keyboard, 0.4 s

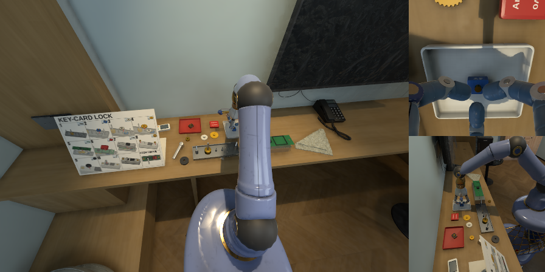R 175 657 612, 0 100 1, 42 -1 91, 16, tips 0 -16 133, 14 8 133, -14 8 132. Camera 702, 0 78 63, 100 0 0

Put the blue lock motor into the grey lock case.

> d9 s1 e1 x1
